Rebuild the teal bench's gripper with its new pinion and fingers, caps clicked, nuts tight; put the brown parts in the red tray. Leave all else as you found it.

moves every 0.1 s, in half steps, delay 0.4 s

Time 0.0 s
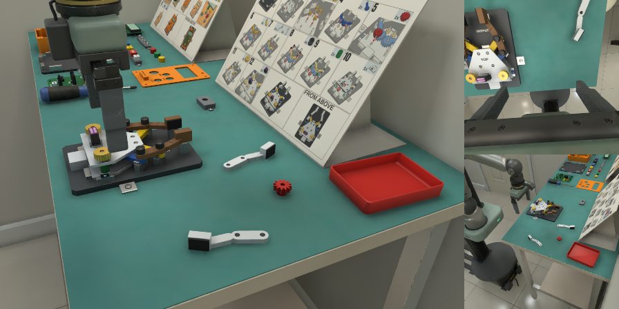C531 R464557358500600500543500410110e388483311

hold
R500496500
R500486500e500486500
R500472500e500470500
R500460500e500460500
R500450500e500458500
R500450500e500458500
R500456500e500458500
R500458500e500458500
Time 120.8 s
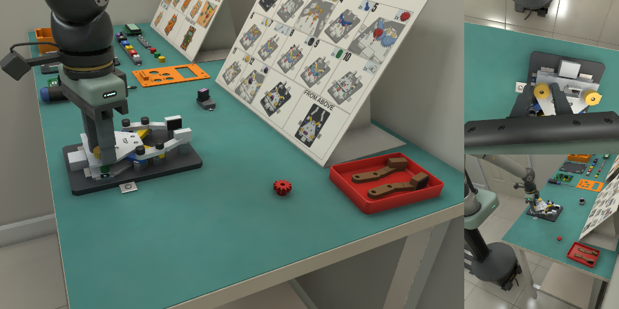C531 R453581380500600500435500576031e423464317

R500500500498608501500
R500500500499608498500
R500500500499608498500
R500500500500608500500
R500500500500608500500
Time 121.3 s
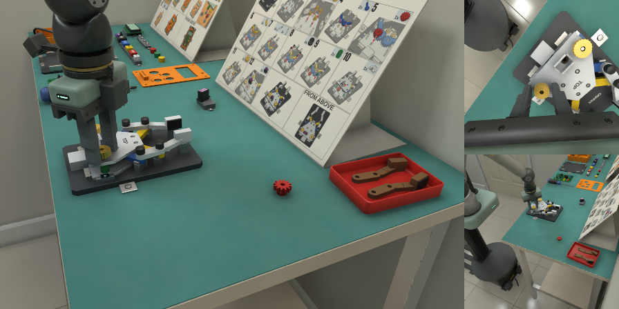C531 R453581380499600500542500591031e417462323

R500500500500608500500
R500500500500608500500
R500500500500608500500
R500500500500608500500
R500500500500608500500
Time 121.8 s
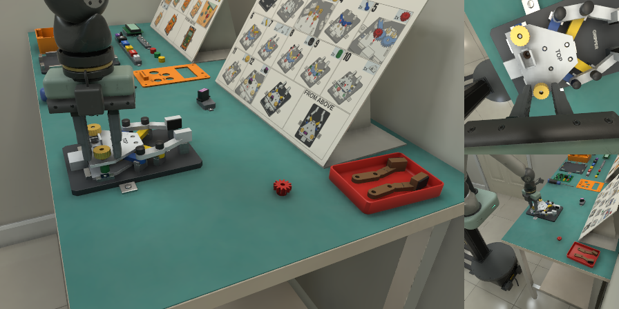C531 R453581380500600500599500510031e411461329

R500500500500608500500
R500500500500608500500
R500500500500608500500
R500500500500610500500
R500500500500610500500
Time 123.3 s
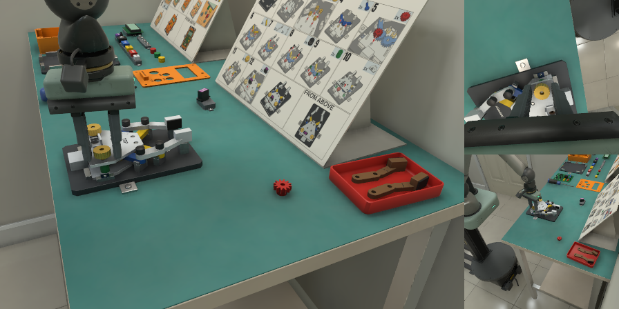C531 R453581380500600500401500487031e396462344

R498500501500564500500
hold
hold
hold
R500500500500500500469
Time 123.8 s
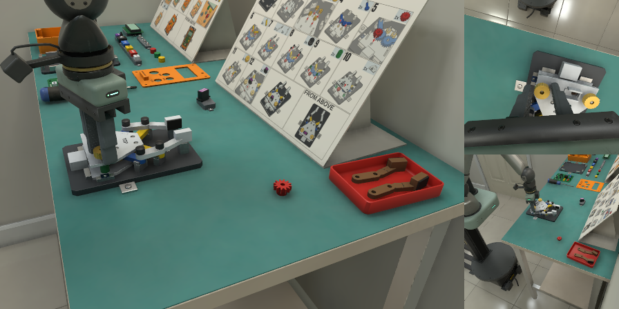C531 R453581380500600500437500577031e390464352

hold
hold
hold
R500500500500492500500
R500500500500454500500
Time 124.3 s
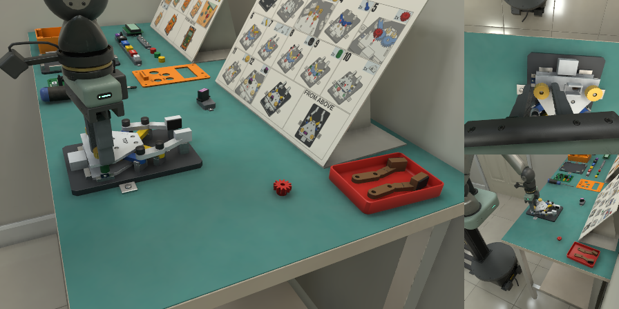C531 R453581380500600500444500583031e389465353

R500500500500412500500
R500500500500394500500
R500500500500392500500
R500500500500392500500
R500500500500392500500
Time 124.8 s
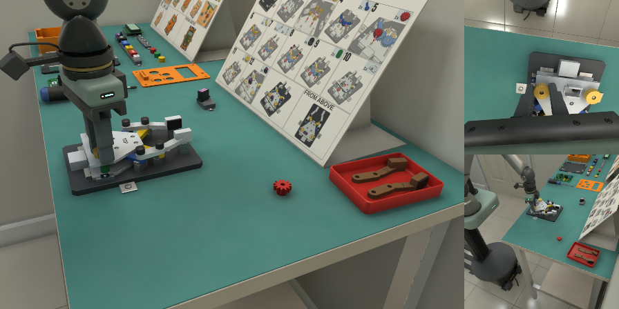C531 R453581380500600500432500574023e390464352

R500500500500392500500
R500500500500392500500
R500500500500392500500
R500500500500392500500
R500500500500390500500
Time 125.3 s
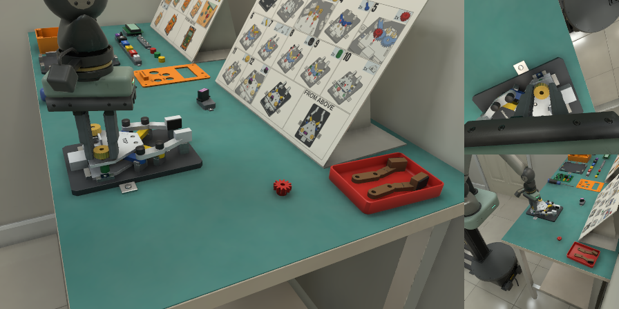C531 R453581380500600500402500480023e396462345

R500500500500390500500
R500500500500392500500
R500500500500392500500
R500500500500392500500
R500500500500392500500
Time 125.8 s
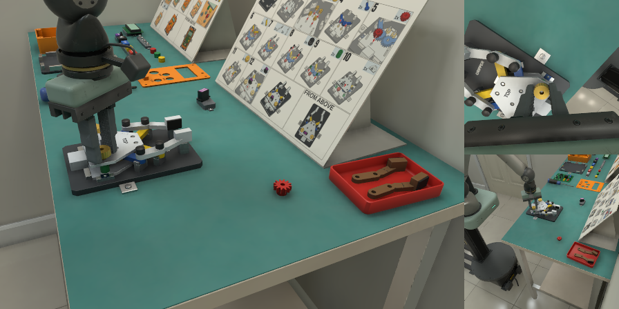C531 R453581380500600500467500406023e401460339

R500500500500392500500
R500500500500392500500
R500500500500392500500
R500500500500390500500
R500500500500392500500
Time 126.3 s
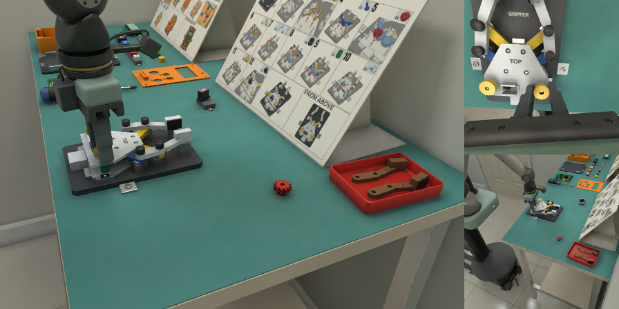C531 R453581380500600500564500423023e406460334

R500500500500392500500
R500500500500392500500
R500500500500390500500
R500500500500390500500
R500500500500392500500
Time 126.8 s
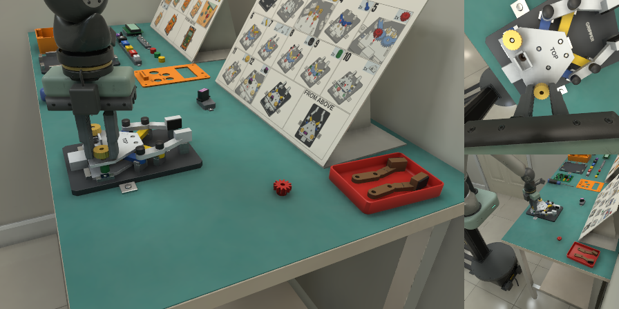C531 R453581380500600500599500516023e411461329

R500500500500392500500e517506485
R500500500500392500500
R500500500500392500500
R500500500500392500500
R500500500500392500500
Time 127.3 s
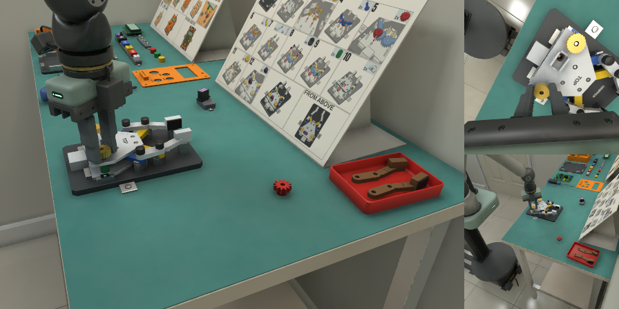C531 R453581380500600500536500593023e416462323

R500500500500400500500
R500498500501438502500e526512476
R500496500500478500500
hold
R500498500500500500500
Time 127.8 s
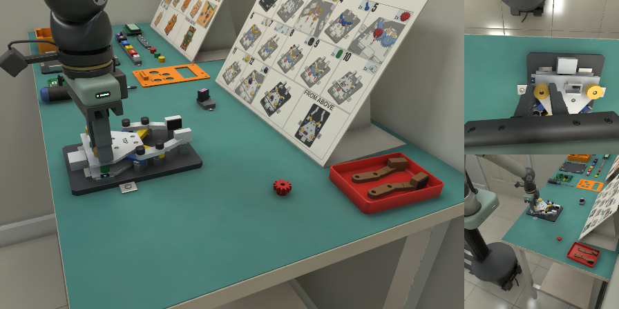C531 R453581380500600500438501579023e422464318

hold
hold
R500496500
R500490500500502500500
R499482498500510500500
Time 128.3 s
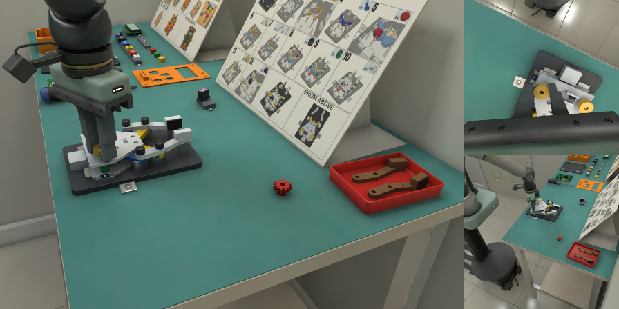C531 R453580380500600500419500558023e425465315

R500478496500522500500
R501482493500546500500
R504488489500568500500
R502496486500582500500
R503500483500588500500
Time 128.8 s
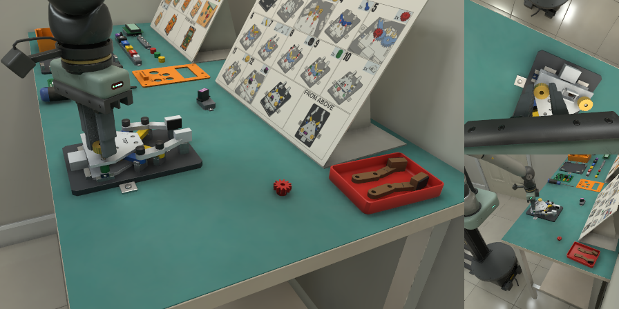C531 R453578380500600500421500561023e424464314

R504500485500590500500
R504500485500592500500
R503502483500592500500
R503502483498592501500
R504500485498592501500
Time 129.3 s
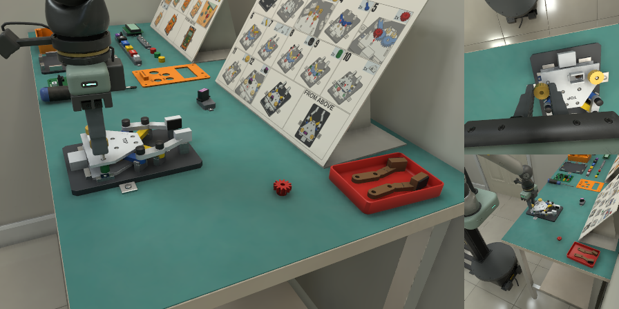C531 R454576376500600500473500596023e417460315

R504500485500590500500
R503500483500590500500
R503502483500592500500
R504502485500592500500
R504502485500592500500
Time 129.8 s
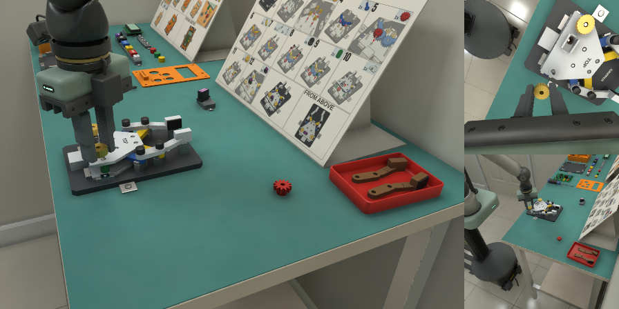C531 R455576372499600500558501582023e412458318

R504508485500592500500
R503516483500590500500
R503524483500588500500
R504532485500584500500
R502538490498566501500
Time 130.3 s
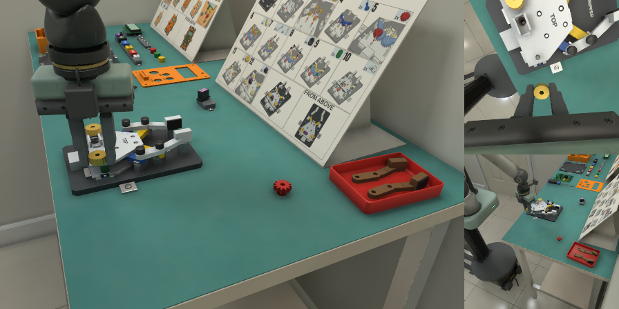C531 R456576368500600501600500508023e408457320

R501540493500542500500
R500538496500522500500
R501530497
R501520502
R500510500
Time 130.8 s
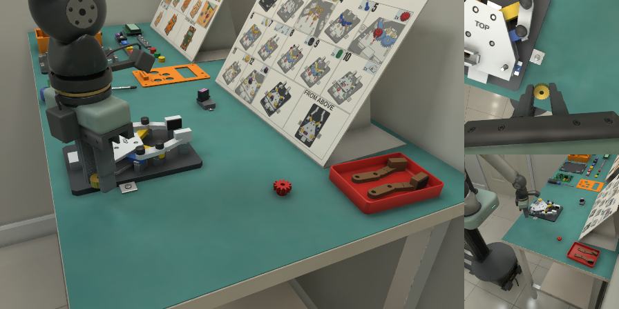C531 R456584364500600500576500435023e409458324

R500504500
R500502500
hold
hold
R500500500500500500510
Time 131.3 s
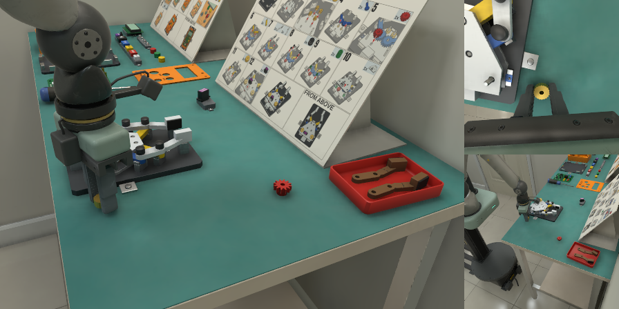C531 R457591363500600500570500428023e413461328

R500500500500500500508
hold
hold
R500498500
R500492500
R500482500
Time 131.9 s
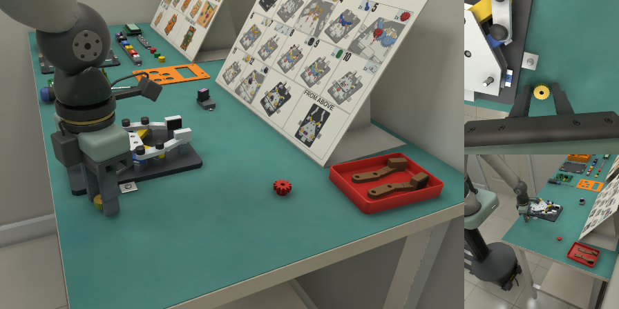C531 R457591363500600500570500428031e413461328

R500470500500502500500
R498460505500514500500
R495452513500530500500
R492452521500550500500
R490462527500570500500
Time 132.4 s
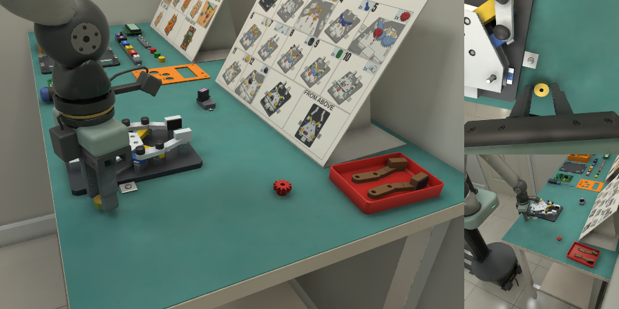C531 R457588363500600500570500428031e412460327

R489478532500580500500
R489492532500584500500
R489498532500586500500
R487500533500584500500
R487500533500584500500
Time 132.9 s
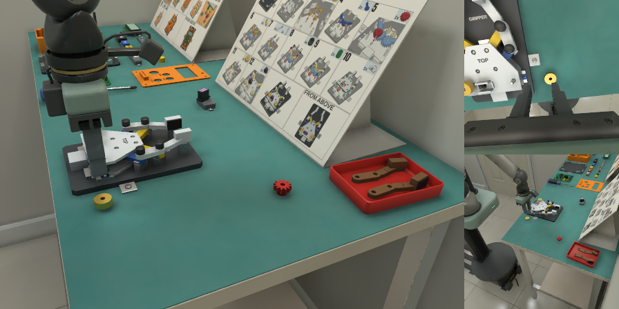C531 R455577368500600500531500405031e404457326

R489500532500584500500
R489500534500584500500
R488500535500586500500
R489500532500586500500
R489500532502586499500
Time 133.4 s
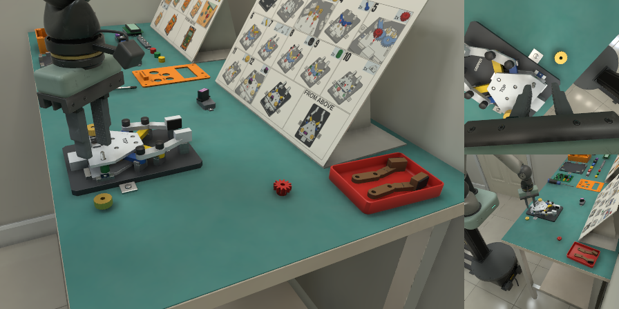C531 R452576377500600500453500412031e400458332

R489500532502584499500
R489498532500584500500
R489500532500584500500
R487500533500584500500
R489500534500584500500
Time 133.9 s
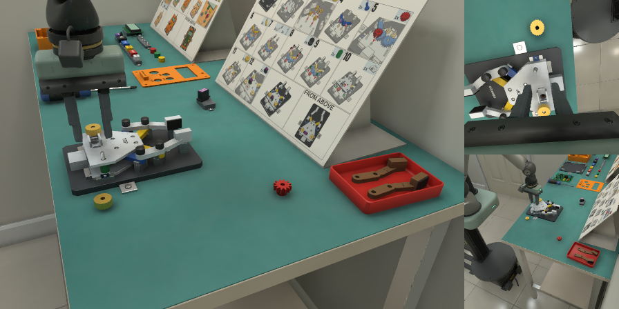C531 R449576385500600500406500466031e397459340

R489500532500580500500
R490500525500566500500e469514532
R492500517500546500500e463516535
R496500511500526500500e473512526
R500500504500510500500
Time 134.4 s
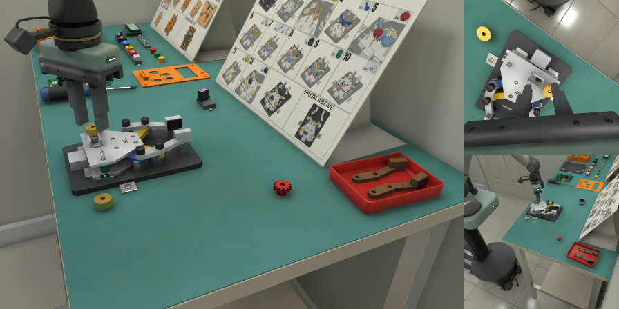C531 R446576394500600500410500544031e392462347

hold
R500500500
hold
R500504500
R500510500e494506510
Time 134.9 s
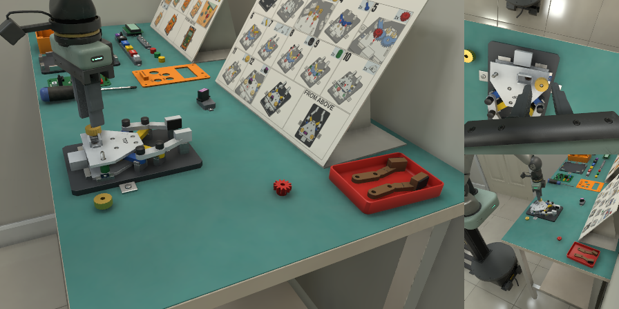C531 R444576399500600500433500575031e385465354

R499514498499500498500e492508515
R500516500e492508515
R502510499e496506511
R500506500e497504504
hold
R500500500
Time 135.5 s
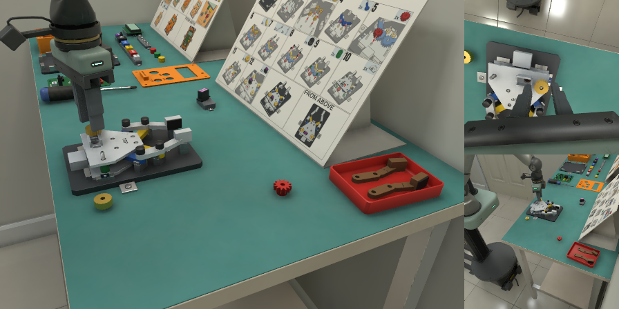C531 R444578399500600499433501574031e384466356

R500498500500500500469
hold
R500500500
hold
hold
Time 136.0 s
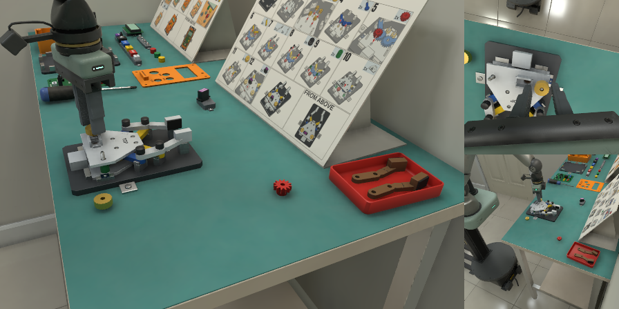C531 R444579399500600499433501574031e384467358

hold
R500500500500456500500e498500501
R500500500500408500500
R500500500500392500500
R500500500500392500500
R500500500500392500500
R500500500500392500500
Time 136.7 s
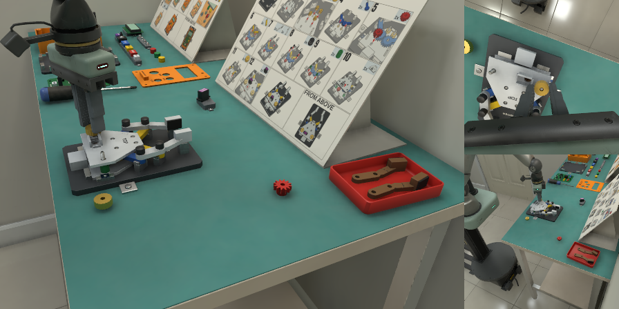C531 R444579399500600500418501557023e384467358

R500500500500392500500
R500500500501390502500
R500500500501390502500
R500500500500392500500
R500500500500392500500
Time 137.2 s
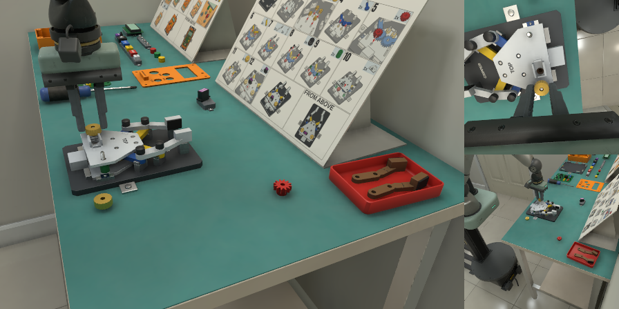C531 R444579399501600500409501458023e390464352

R500500500500392500500
R500500500500392500500
R500500500500392500500
R500500500500392500500
R500500500500390500500
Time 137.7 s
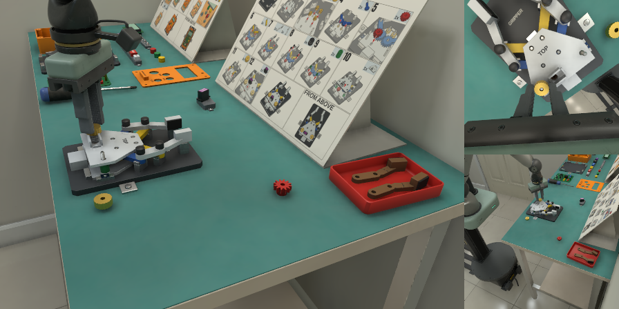C531 R444579399500600501480501402023e397463346

R500500500500390500500
R500500500500392500500
R500500500500392500500
R500500500500392500500e515500490
R500500500500392500500
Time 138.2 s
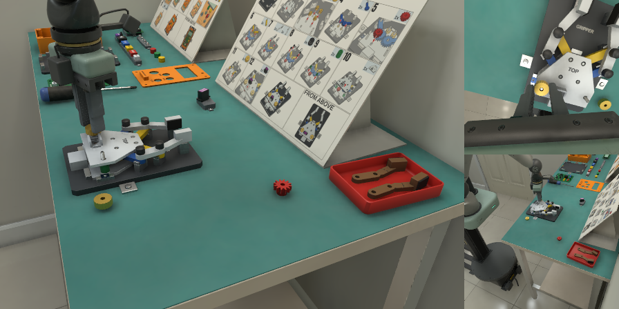C531 R444579399500600500581500441023e403463342

R500500500500392500500
R500500500500392500500
R500500500500390500500
R500500500500390500500
R500500500500392500500
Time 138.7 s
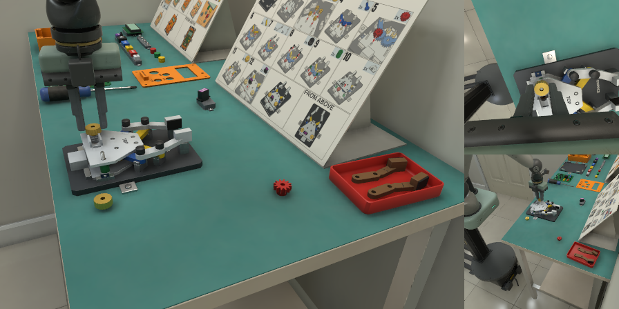C531 R444579399499600500596501529023e409463338

R500500500500392500500
R500500500500392500500
R500500500501392502500
R500500500501392502500
R500500500500392500500e537516476
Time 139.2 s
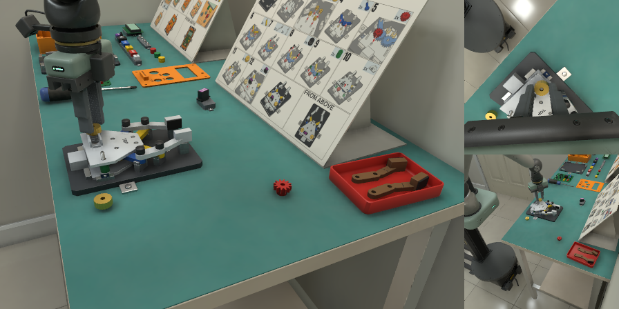C531 R444579399500600499514501599023e415464334

R500500500500398500500
R500500500500438500500
R500500500500478500500
hold
hold
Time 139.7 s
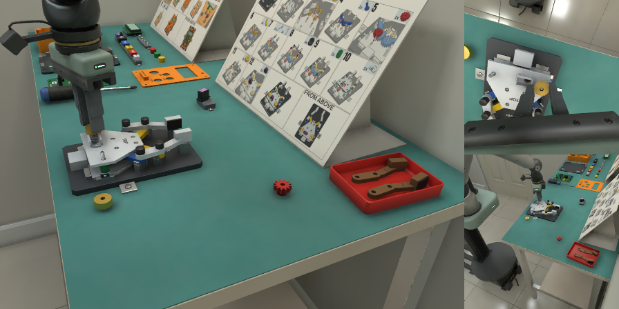C531 R444579399501600500422501563023e424468328

R500500500500502500510
R500500500500502500507
hold
hold
R500500500500508500500
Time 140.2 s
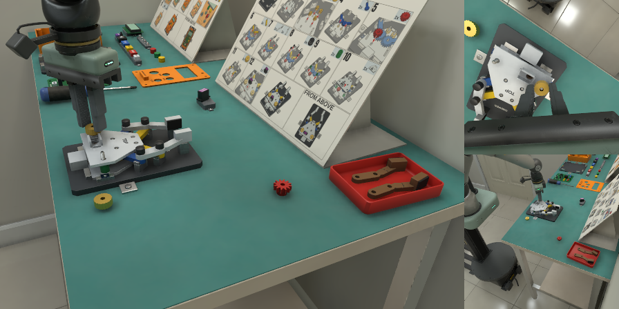C531 R444579399501600500412501547024e427469326

R500500500500546500500
R500500500500586500500
R500500500500604500500
R500500500500608500500
R500500500500608500500
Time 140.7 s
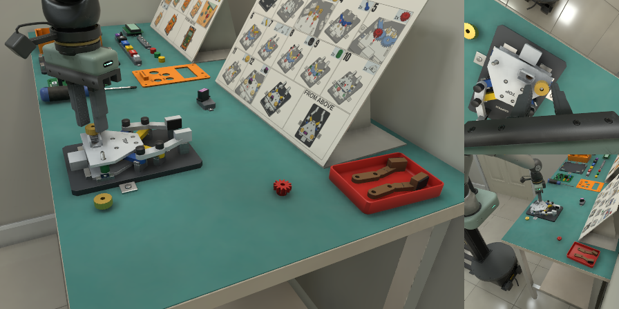C531 R444579399500600500416501554030e426469327

R500500500500608500500
R500500500500608500500
R500500500500608500500
R500500500500608500500
R500500500499610498500
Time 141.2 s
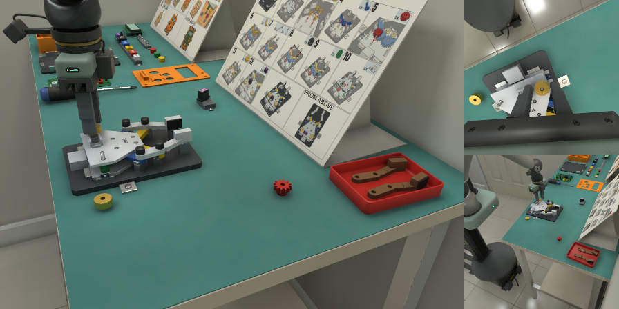C531 R444579399500600499499501600030e419466331

R500500500499608498500
R500500500500608500500
R500500500500608500500
R500500500500608500500
R500500500500608500500
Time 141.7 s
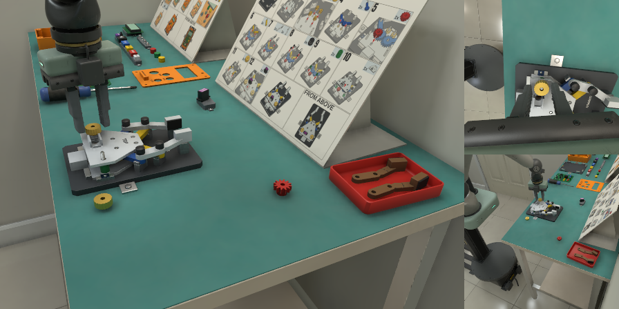C531 R444579399500600500586500552030e412464336

R500500500500608500500
R500500500500608500500
R500500500500608500500
R500502500500610500500
R500502500500610500500
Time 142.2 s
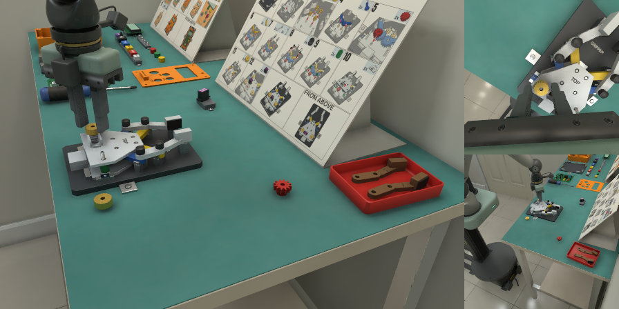C531 R444579399500600500593500462030e406463340

R500500500500608500500
R500500500500608500500
R500500500500608500500
R500500500500608500500
R500500500500608500500
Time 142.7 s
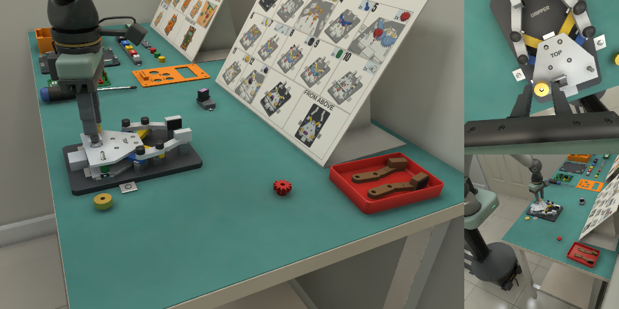C531 R444579399500600500504500400030e400463345

R500500500500608500500e470506521
R500500500500608500500
R498500501500608500500
R500500500500608500500
R500500500499608498500
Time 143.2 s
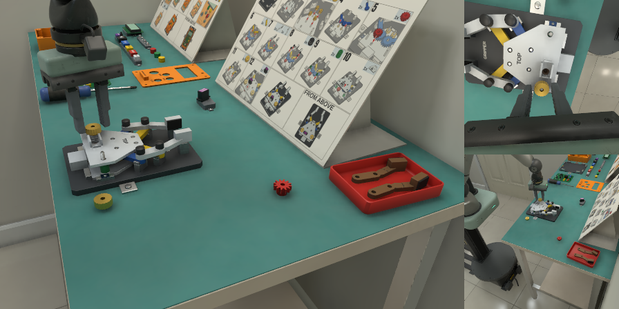C531 R444579399500600500416500446030e394464349

R500502500499608498500
R500502500500600500500e469514528
R500500500500562500500
R500500500500522500500
hold
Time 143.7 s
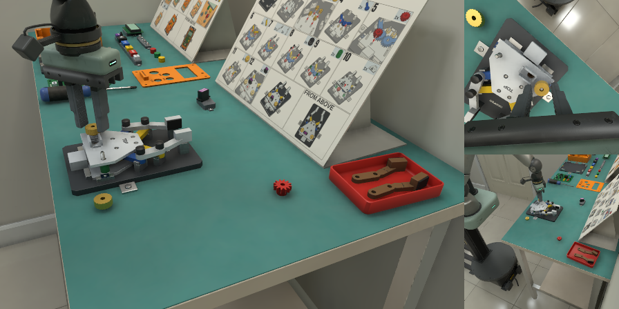C531 R444579399500600500410500544030e386466355

hold
R500500500500498500469
hold
hold
hold
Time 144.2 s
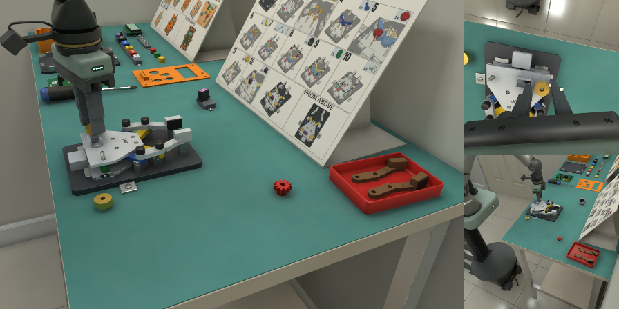C531 R444579399500600500434500575030e382468359

R500500500500492500500
R500500500500454500500
R500500500500414500500
R500500500500396500500
R500500500500392500500
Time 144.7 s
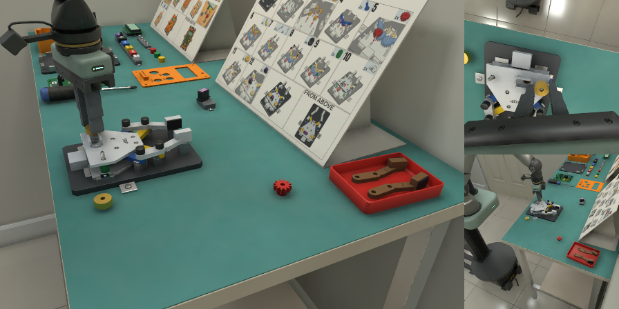C531 R444579399500600500433500574023e382468359

R500500500500390500500
R500500500500392500500
R500500500500392500500
R500500500500392500500
R500500500500392500500
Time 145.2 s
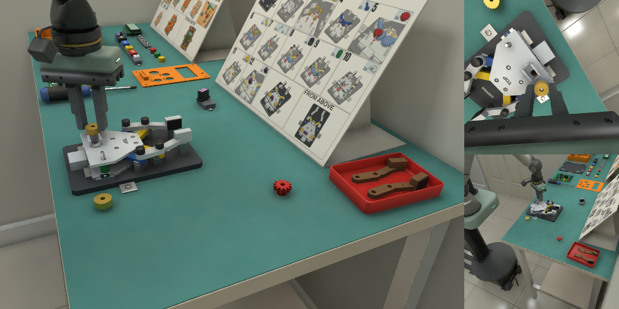C531 R444579399500600500400500509023e388465354

R500500500500392500500
R500500500500392500500
R500500500501390502500
R500500500501390502500
R500500500500392500500
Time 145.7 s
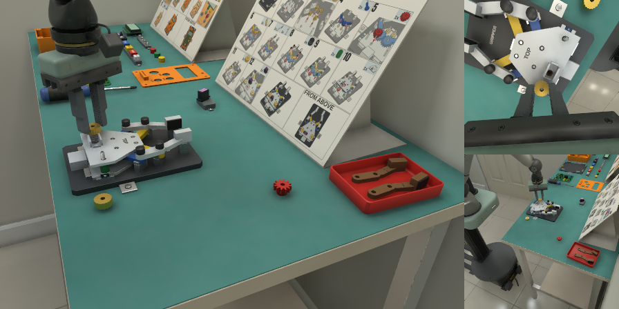C531 R444579399500600500450500413023e394464349

R500500500500392500500
R500500500500392500500
R500500500500392500500
R500500500500392500500
R500500500500392500500
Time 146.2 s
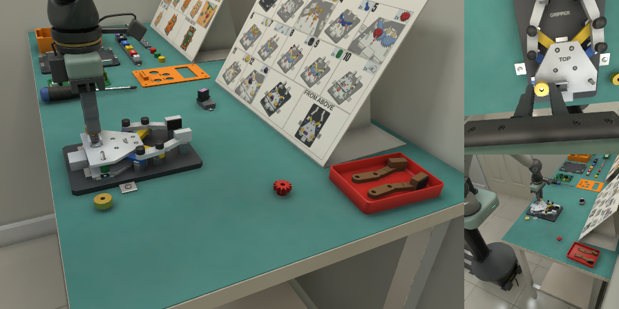C531 R444579399500600500540500408023e401463344

R500500500500390500500
R500500500500390500500
R500500500500392500500e516502488
R500500500500392500500
R500500500500392500500
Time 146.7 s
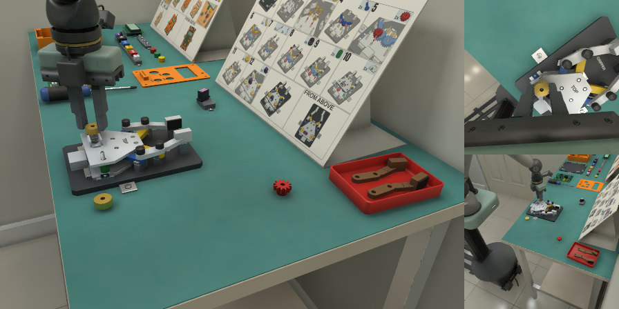C531 R444579399500600500600500498023e407463340

R500500500500392500500
R500500500500392500500
R500500500500392500500
R500500500500392500500
R500500500500392500500
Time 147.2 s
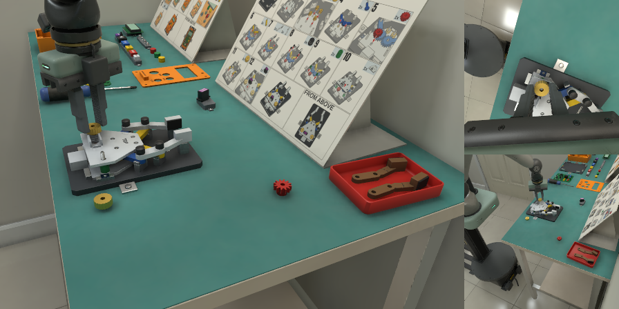C531 R444579399500600500552500585023e413464336

R500500500498392501500
R500500500498392501500
R500500500500398500500
R500500500500436500500
hold
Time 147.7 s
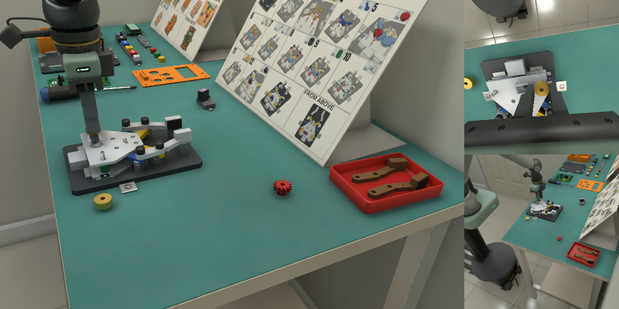C531 R444579399501600500453500589023e420466330

hold
R500500500500500500500
R500500500500500500510
R500500500500500500508
R500500500500508500500
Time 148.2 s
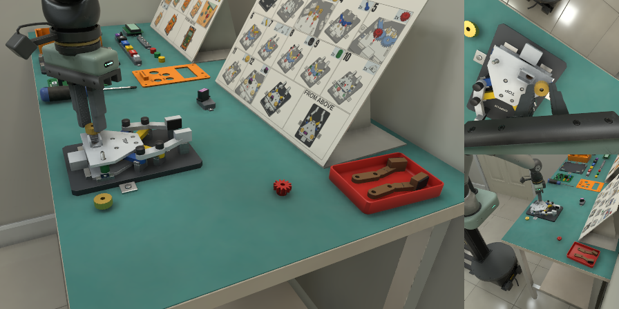C531 R444579399501600500412501548023e426468327

R500500500500546500500
R500500500500586500500
R500500500500606500500
R500500500500610500500
R500500500500608500500
